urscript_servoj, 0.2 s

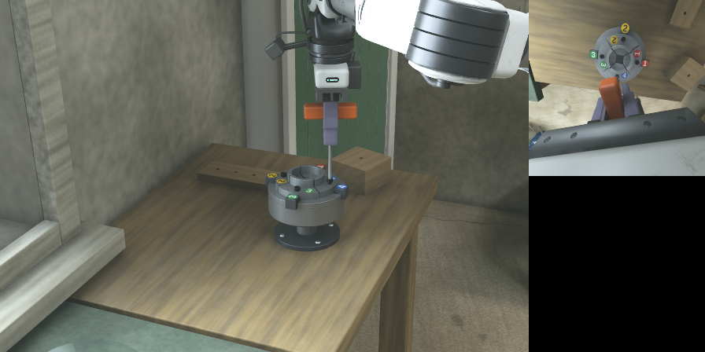R joints -53 105 84 133 75 84 -77, 576 -91 188, 0 0 -100, -5 -100 0, 19. Torso joints 661. Base. Camera 695 1112 687, -1 -90 -43, -100 3 -3
servoj([-0.9235, 1.8304, 1.4648, 2.3126, 1.3090, 1.4734, -1.3409])
rq_move(210)
set_torso([0.661])
set_base([0.000, 0.000, 0.0000])

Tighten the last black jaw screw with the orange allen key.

servoj([-0.9180, 1.7850, 1.4487, 2.3144, 1.3334, 1.5152, -0.8635])
rq_move(255)
